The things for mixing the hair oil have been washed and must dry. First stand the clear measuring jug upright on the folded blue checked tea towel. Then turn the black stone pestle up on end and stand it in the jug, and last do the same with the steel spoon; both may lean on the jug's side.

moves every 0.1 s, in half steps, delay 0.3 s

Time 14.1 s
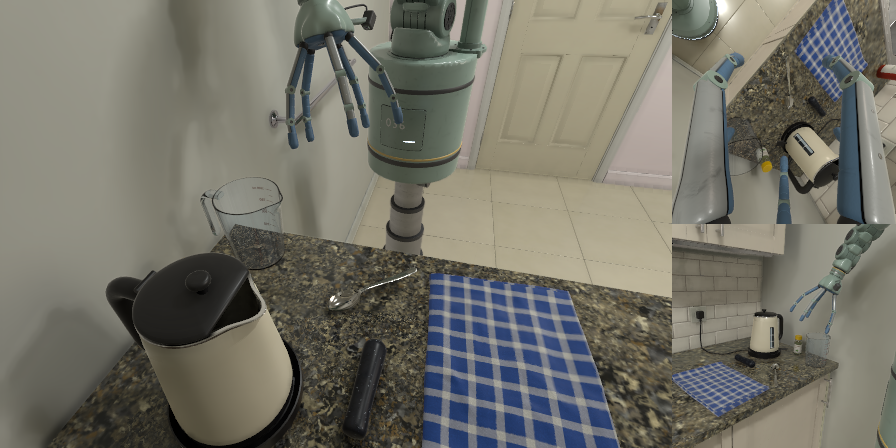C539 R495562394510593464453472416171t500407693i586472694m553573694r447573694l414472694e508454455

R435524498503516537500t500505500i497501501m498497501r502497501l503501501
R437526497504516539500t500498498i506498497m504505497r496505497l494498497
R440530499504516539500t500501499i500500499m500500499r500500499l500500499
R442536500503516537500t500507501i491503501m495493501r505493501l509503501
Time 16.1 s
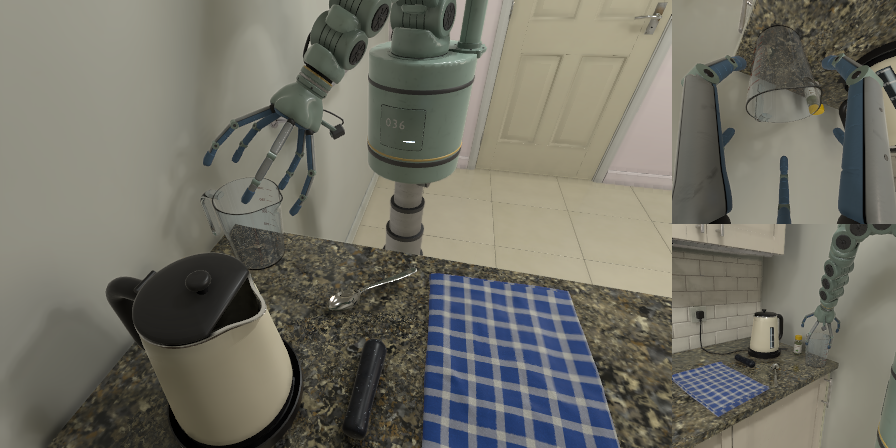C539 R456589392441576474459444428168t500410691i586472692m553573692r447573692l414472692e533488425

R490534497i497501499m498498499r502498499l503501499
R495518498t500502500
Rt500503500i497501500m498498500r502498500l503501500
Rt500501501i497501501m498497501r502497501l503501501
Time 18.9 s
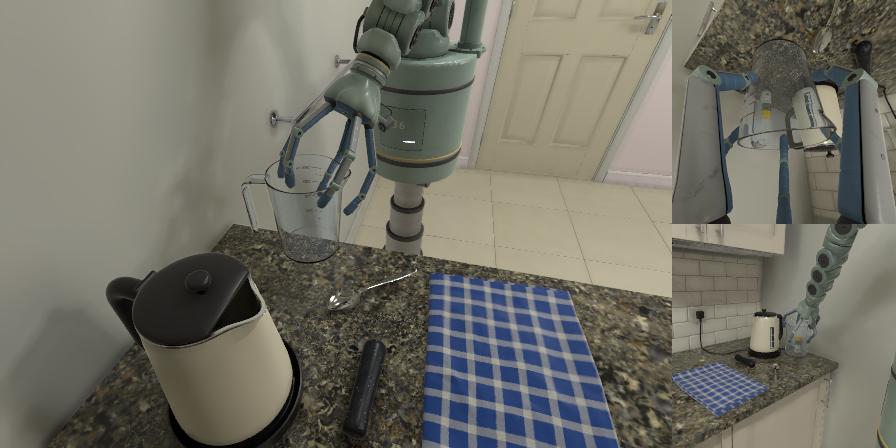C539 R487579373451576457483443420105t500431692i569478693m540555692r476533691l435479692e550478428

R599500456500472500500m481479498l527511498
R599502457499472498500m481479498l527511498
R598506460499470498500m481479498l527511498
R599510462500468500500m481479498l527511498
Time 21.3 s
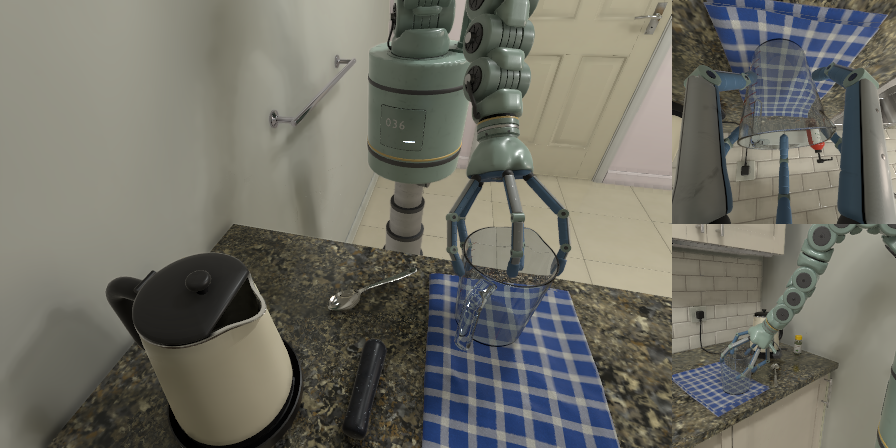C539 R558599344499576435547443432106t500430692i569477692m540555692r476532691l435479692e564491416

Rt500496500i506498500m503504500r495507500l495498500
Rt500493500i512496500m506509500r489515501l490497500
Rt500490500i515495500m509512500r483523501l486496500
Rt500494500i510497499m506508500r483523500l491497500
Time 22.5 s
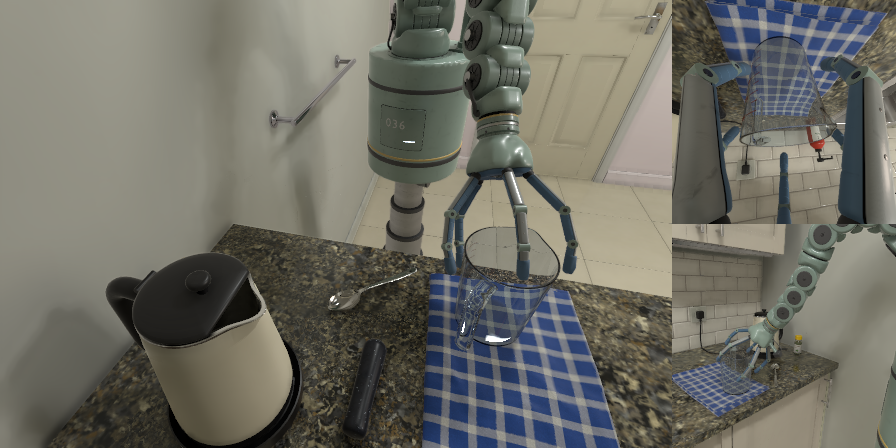C539 R558596344499576435547443433152t500418691i583473692m549567692r452566692l422475692e564488418

R480410520509502495500
R455414516511504494500
R433426509512506493500t500502500i499500500m499498500r501499500l502501500
R413454494511506496500t500504500i496501500m498497500r502497500l504501500
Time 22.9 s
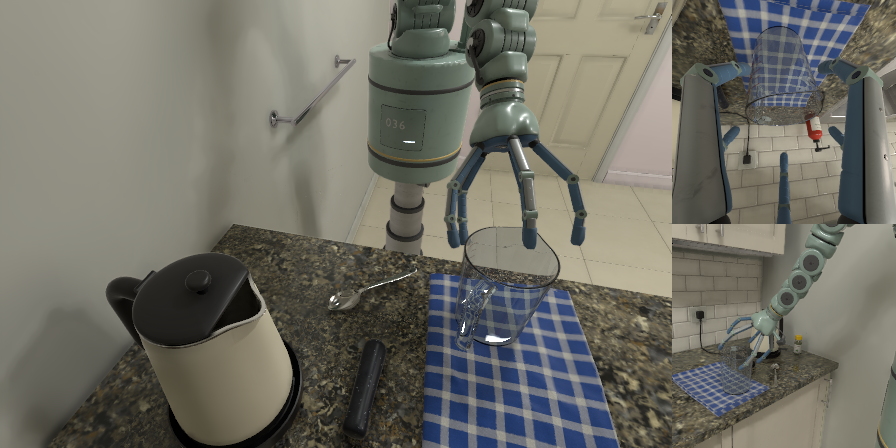C539 R558584347499576435546443432152t500418692i579474692m549567692r452566692l422475692e561478423

R400480477507508502500t500507500i494502500m496495500r504495500l507502500
R400514466506508504500t500509500i491503500r505493500l504501500
R409530454502508506500t500504500i495502500m496495500r503495500l506502500
R417550454500508506500t500507500i496501500m494492500r505493500
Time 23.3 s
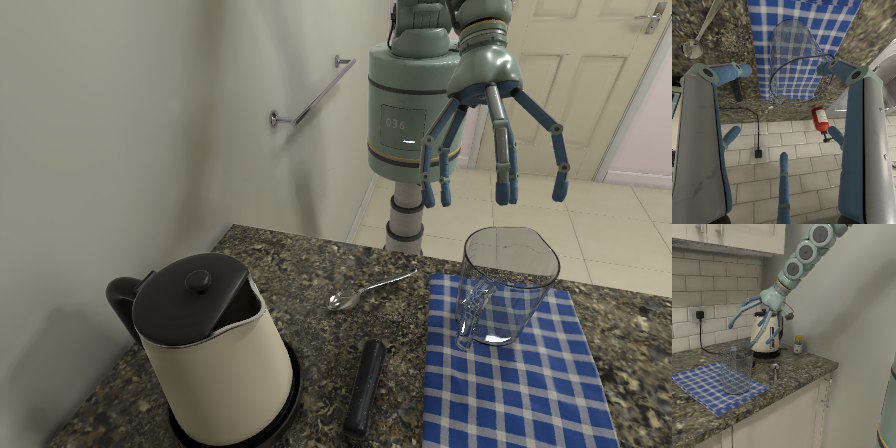C539 R545569349500580441541446427149t500420692i577475692m548565692r453565692l424475692e544465430

R425560446496508508500t500506500i494502500m493491500l507502500
R437570444496508508500t500507500i489503500m493491500r506492500l510503500
R445574441495506508500t500506500i489504500m497496500r503495500l511504500
R454582444495506508500t500506500i490503500m497496500r505492500l511504500
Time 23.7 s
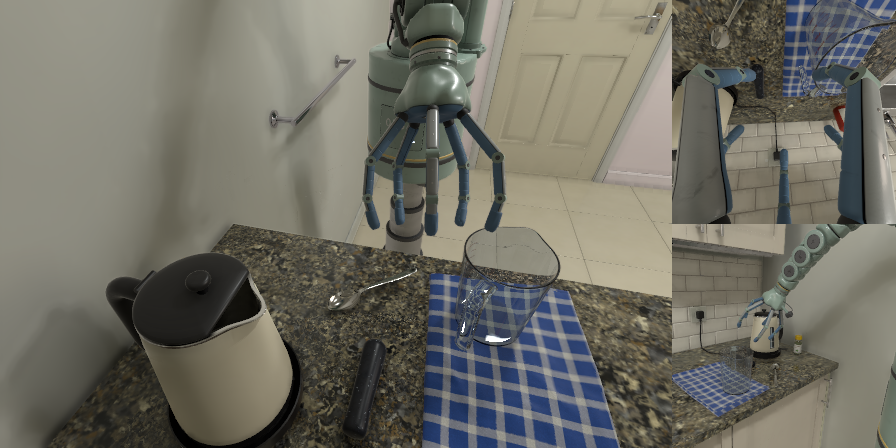C539 R525574341495582443539449423132t500428692i569478692m543559692r458558692l431477691e532472423

R460584444495506508500t500506500i495502500m496494500l505502500
R471584451495506508500t500506500i495501500m494492500r506492500l505502500
R479578459t500507500i495502500m497496500r503496500l505502500
R489564474498502505500t500507500m498497500r503496500
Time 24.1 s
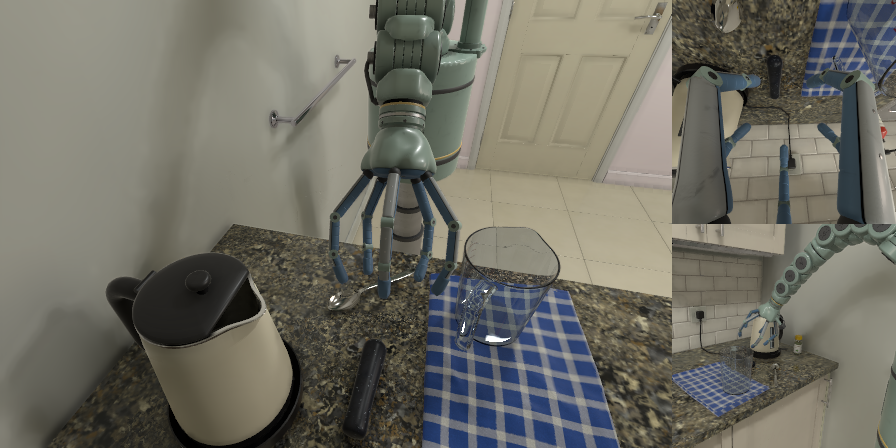C539 R511590329488581442538450422113t500437692i557481692m537551692r463550692l443481691e527489411

R495542487t500502500i493502500m496494500r504495500l507502500
R501526496t500507499i486505498m491487498r509488498l515505498
Rt500501500i500500499m500500499r500501500l500500499
R501500497498500501500i505499500m503504500r497504500l496499500
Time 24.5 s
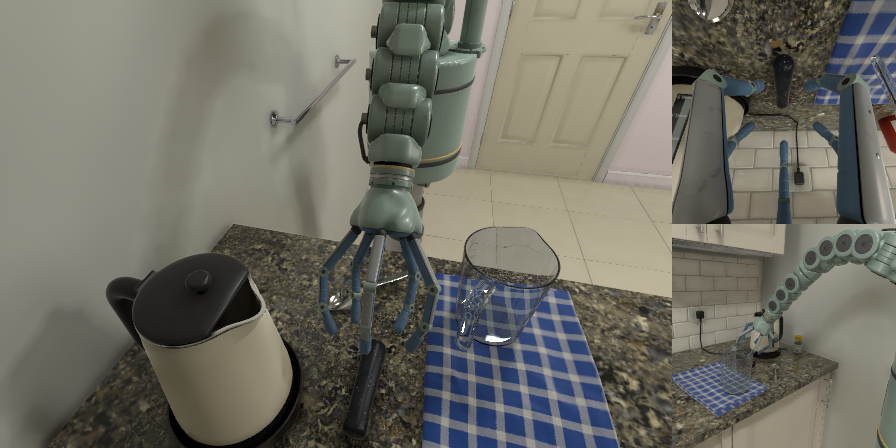C539 R506605321483579441538450422096t500445692i551483692m532544692r468544692l449483691e528505403

hold
Rl497499501
R500502500t500501500i499500500m499499500r501499500l501500500
R502514499m500499500r501499500l501500500
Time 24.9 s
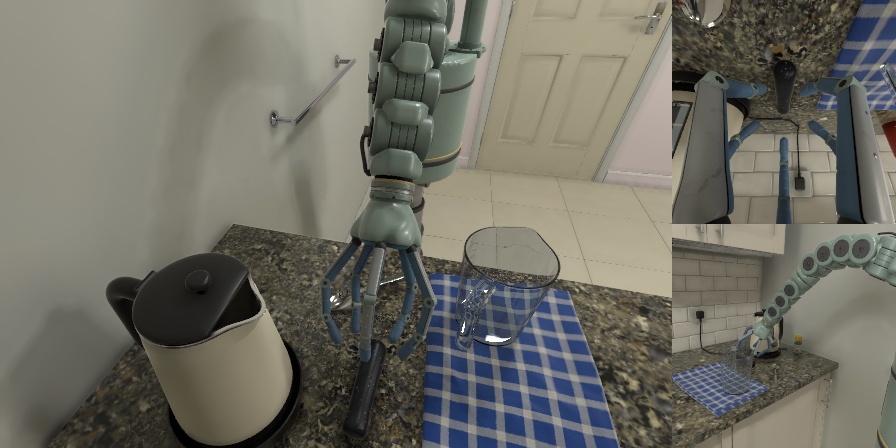C539 R506608321482579441538450422088t500448691i547485691m529540691r471540691l453485691e529508402

R503526497t500503500i497501500m499498500r502498500l502501500
R503536497t500504500i495502500m497496500r503496500l505502500
R500542500t500509499i489504499m493490499r507490499l512504499
R498540501t500502500i498501500m499499500r501498500l502501500
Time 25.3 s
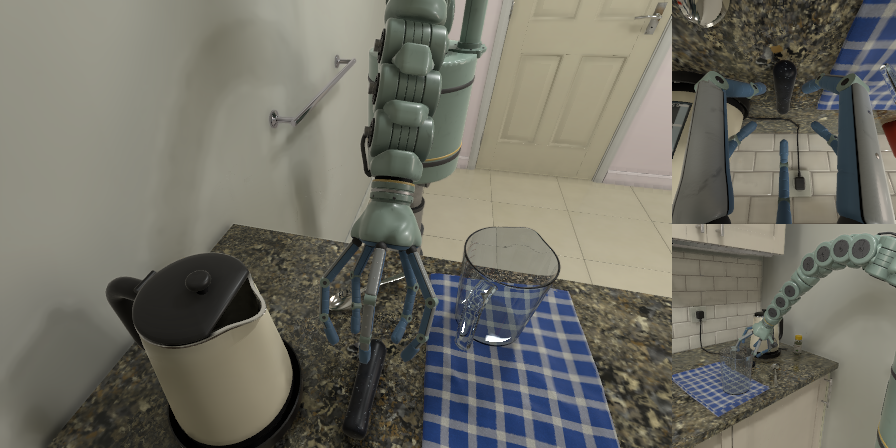C539 R506609321482579441538450422090t500448692i549484691m530541691r470541691l451484691e529509402

R498532501t500499500i502499500r499502500l498499500
R500518500
hold
hold
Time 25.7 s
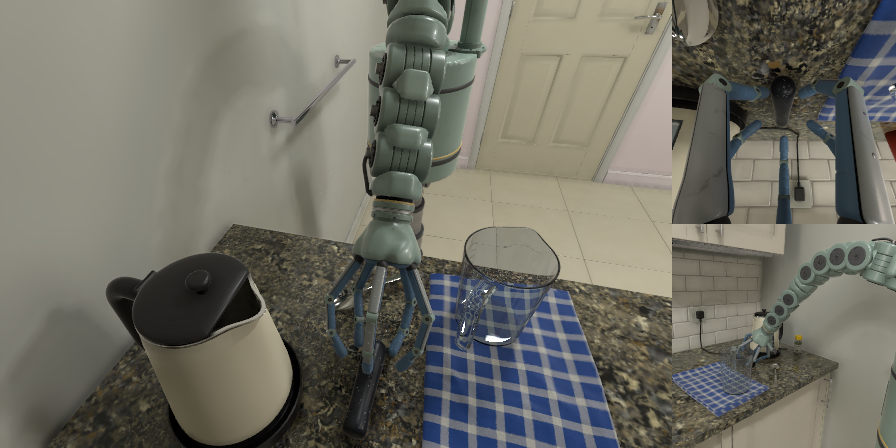C539 R506618320482579441538450422076t500455691i542486691m526536691r474535691l459487691e529517400

Rt500503500i498501500m498498500r502498500l502501500
Rt500508500i492503500m495493500r505493500l508503500
Rt500512500i489504500m493491500r507491500l511504500
Rt500512500i489504500m493491500r507491500l511504500
Rt500507500i495502500m493491500r507491500l511504500
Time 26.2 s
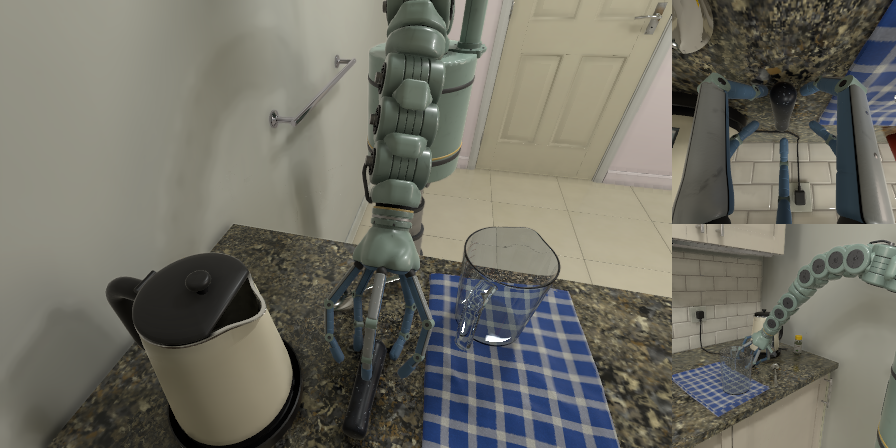C539 R506619320482579441538450422082t500453691i545485691m528538691r472538691l455485691e529518400

Rt500501499i499500500m496495500r504495500l506502500
Rt500505498i492503498m498497499r502497499l503501499
Rt500510497i486505496m496494497r504494497l506502497
Rt500513497i481506495m494491496r506491496l510503496
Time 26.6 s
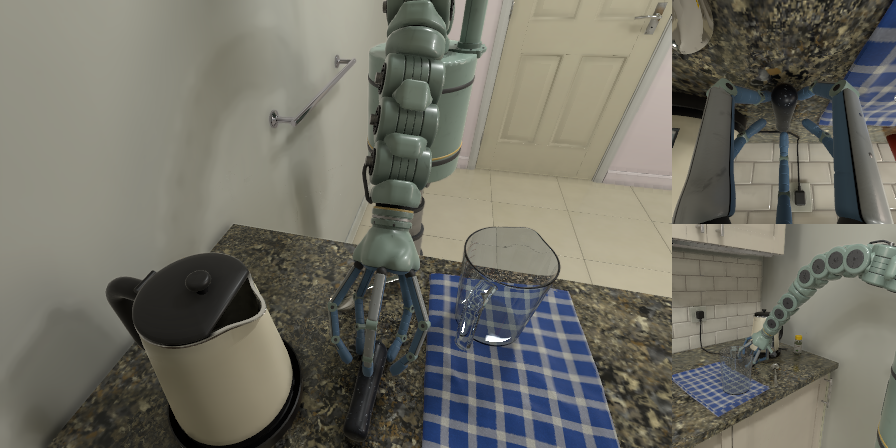C539 R506620320482579441538450422058t500463692i538488692m520527691r480527691l468490691e529518400

Ri483506496
hold
hold
R499486498
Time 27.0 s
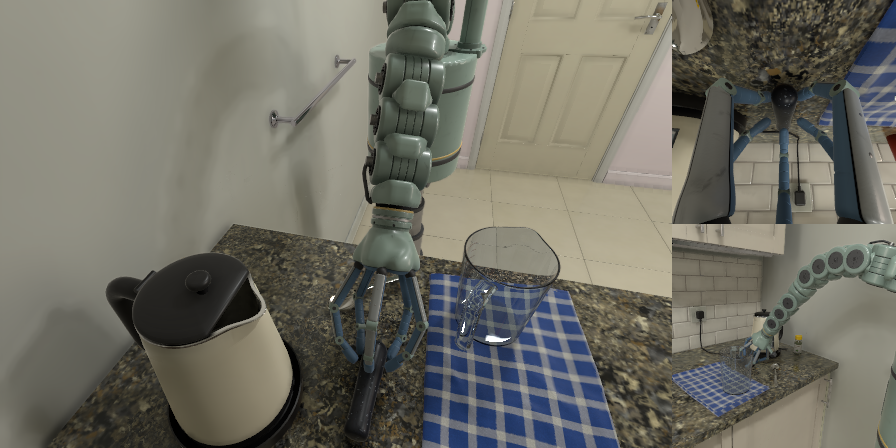C539 R506620320482579441538450422045t500463691i536488691m515520689r485520689l476492688e529518400

R499472496
R497460492498500501500
R497454492
R498450488498500501500
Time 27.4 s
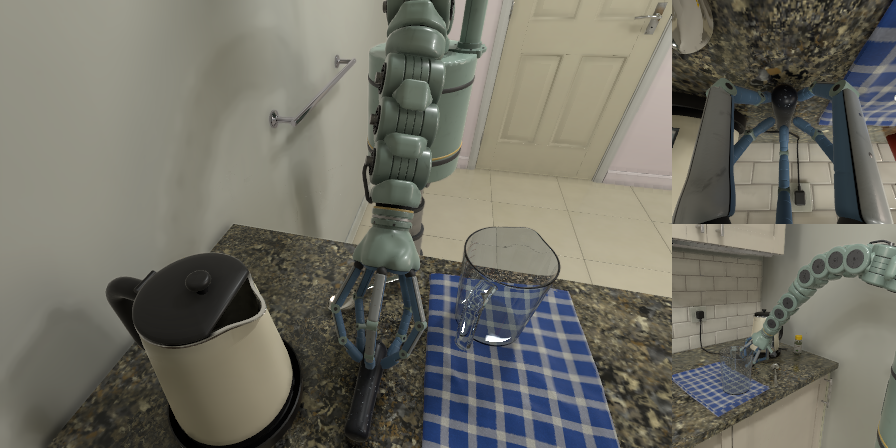C539 R506619320482579441538450422039t500464691i536488691m512516687r488516687l481494687e529518400

R495450485
R493456481498500501500
R492458477
R493462475498500501500
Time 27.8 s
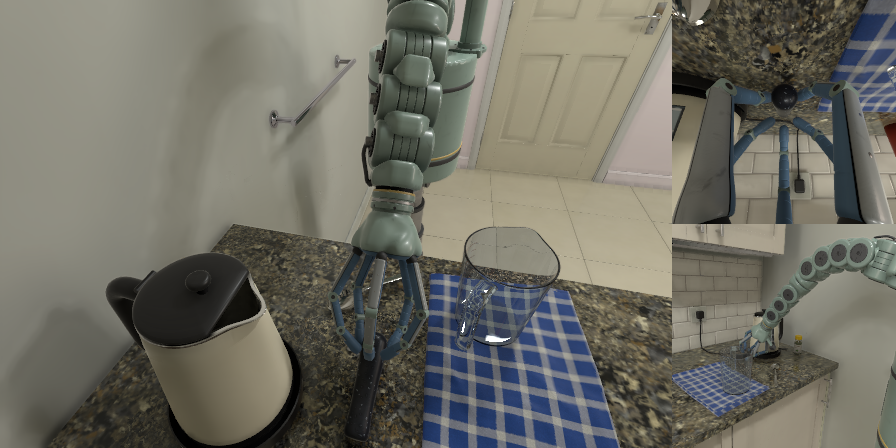C539 R505610318482578440538449423039t500464691i536488691m512516687r488516687l481494687e529511401

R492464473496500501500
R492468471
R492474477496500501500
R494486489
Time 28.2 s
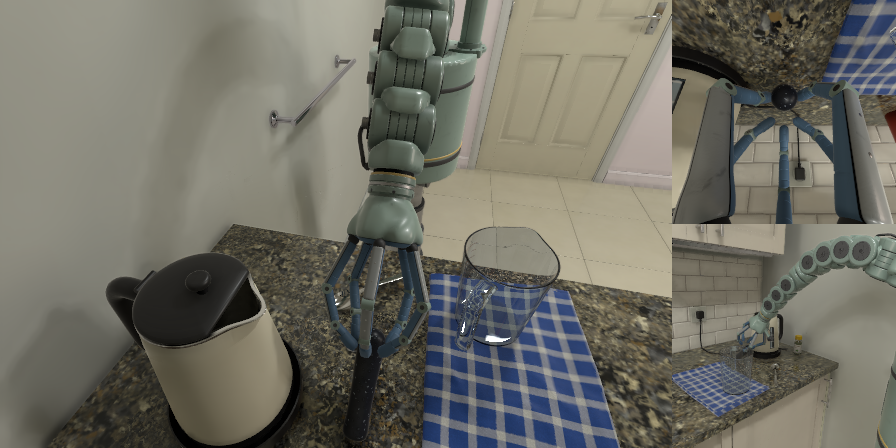C539 R504601314482577439538449423039t500464691i536488691m512516687r488516687l481494687e529507401

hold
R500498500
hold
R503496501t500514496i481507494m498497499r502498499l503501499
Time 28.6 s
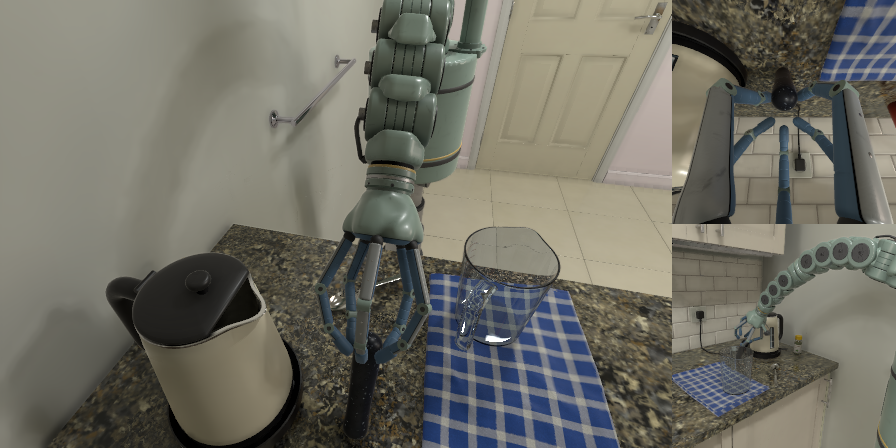C539 R502596309481576438539447424039t500464691i536488691m512516687r488516687l481494687e528506400

R505484502502498499500t500520494i472510491m493491496r507491496l511504496
R511470507506498500500t500521494i471510491m493490496r507490496l511504496
R524448513511498500500i472510491
R540426515513496500500i472510491m498498499r502498499
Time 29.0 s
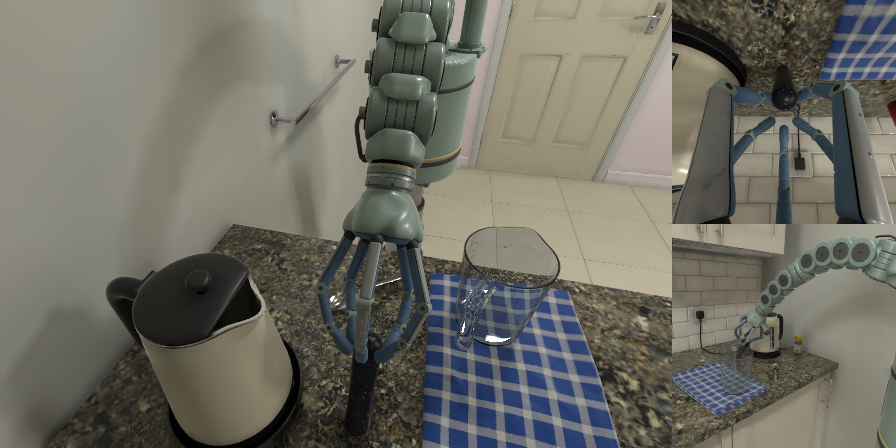C539 R503595309481576437539447424036t500464691i536488691m511515687r489515687l482494686e528506400

R552412521515496499500
R559408527516496498500
R563406528516496498500
R567408531516496498500
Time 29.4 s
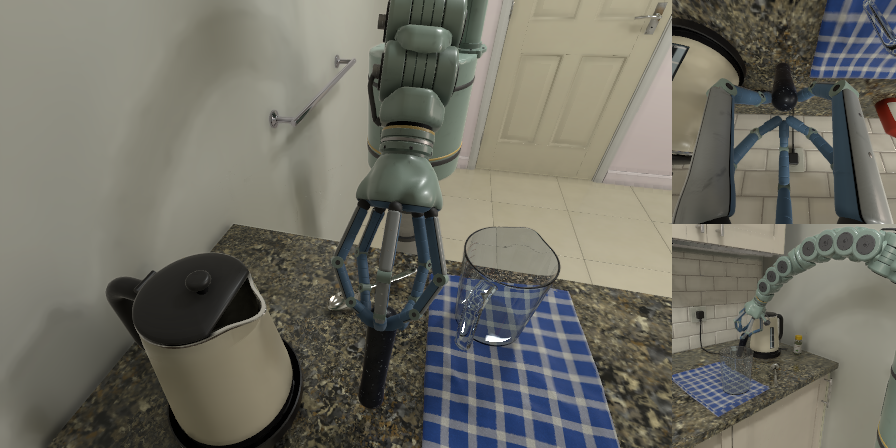C539 R509584312483580443541453422023t500465691i535488691m505507684r495507684l491497683e531497401

R570414534518496498500
R572416535518494496500
R578424540518494496500
R582430543516494496500
